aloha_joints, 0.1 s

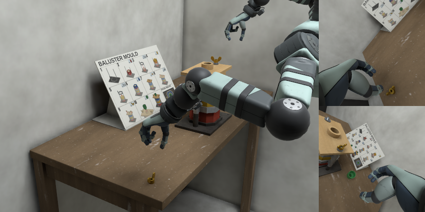R joints 156 71 54 122 70 -12 -56, 433 -291 322, 0 1 -100, 94 34 0, 38, tips 12 14 105, 20 64 105, 5 64 106, -8 34 55. L joints 138 112 50 119 63 18 -85, 390 447 124, 5 -1 -100, -100 -2 -5, 34, tips 13 -16 105, 20 -62 105, 5 -63 105, -8 -34 55. Torso joints 751. Base. Camera -103 1221 598, 49 -79 -36, -85 -53 0
[2.414, 1.961, 0.881, 2.075, 1.102, 0.316, -1.488, 0.42, 0.013, -0.016, 0.105, 0.020, -0.062, 0.105, 0.005, -0.063, 0.105, -0.008, -0.034, 0.055, 2.717, 1.242, 0.941, 2.134, 1.215, -0.209, -0.981, 0.47, 0.012, 0.014, 0.105, 0.020, 0.064, 0.105, 0.005, 0.064, 0.106, -0.008, 0.034, 0.055, 0.751, 0.000, 0.000, 0.000]

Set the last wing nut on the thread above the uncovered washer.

[2.394, 2.001, 0.787, 1.982, 0.966, 0.348, -1.604, 0.42, 0.013, -0.015, 0.105, 0.020, -0.062, 0.105, 0.005, -0.062, 0.105, -0.008, -0.034, 0.056, 2.717, 1.242, 0.941, 2.133, 1.215, -0.209, -0.982, 0.47, 0.013, 0.014, 0.105, 0.020, 0.064, 0.105, 0.005, 0.064, 0.106, -0.008, 0.034, 0.055, 0.751, 0.000, 0.000, 0.000]
